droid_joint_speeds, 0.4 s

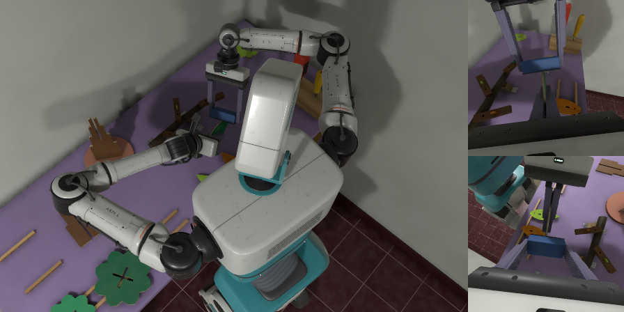R joints 96 44 -95 91 -59 90 113, 418 -157 180, -33 31 -89, 88 44 -18, 89. L joints 92 27 -106 122 -124 35 -127, 381 -105 145, 21 -70 -69, -88 -44 18, 3. Torso joints 384. Base. Camera -269 353 1422, 38 -31 -87, -60 -80 2

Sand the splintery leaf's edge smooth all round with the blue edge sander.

[0.05, -0.07, 0.05, 0.03, 0.07, 0.01, 0.12, 0.38, -0.04, 0.00, 0.02, 0.01, -0.09, 0.03, 0.06, 1.00, 0.000, 0.000, 0.000, 0.000]
